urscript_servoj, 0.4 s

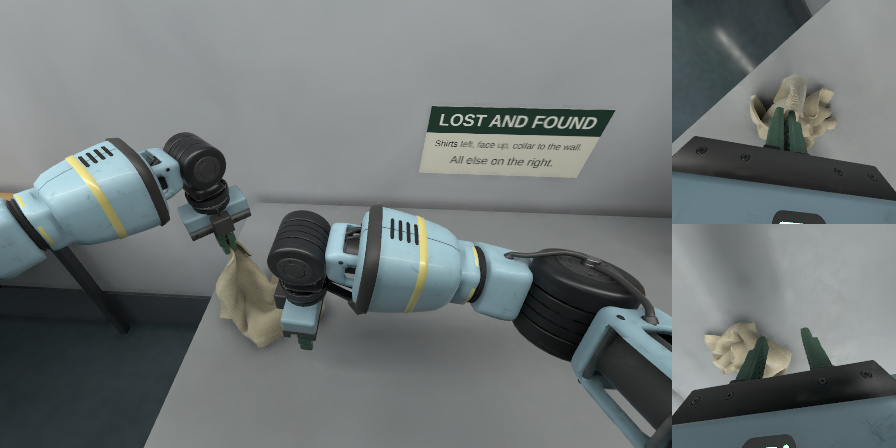R joints 90 6 -83 90 68 -94 0, 445 45 126, 8 1 -100, -99 14 -8, 47. L joints 99 32 -84 74 78 -85 -103, 607 219 163, 12 0 -99, 57 -82 7, 3. Torso joints 473. Base. Head 0 40. Camera 153 0 603, 77 0 -64, 0 -100 0
servoj([1.5780, 0.1041, -1.4548, 1.5686, 1.1945, -1.6328, -0.0040]) # right
rq_move(147) # right
servoj([1.7322, 0.5514, -1.4582, 1.2863, 1.3659, -1.4844, -1.7950]) # left
rq_move(247) # left
set_torso([0.473])
set_base([0.000, 0.000, 0.0000])
set_head([0.0007, 0.6983])

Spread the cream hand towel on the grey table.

servoj([1.7380, 0.5326, -1.4521, 1.2426, 1.3536, -1.4740, -1.7977]) # left
rq_move(243) # left
set_base([0.000, 0.000, 0.0001])
set_head([0.0007, 0.7011])
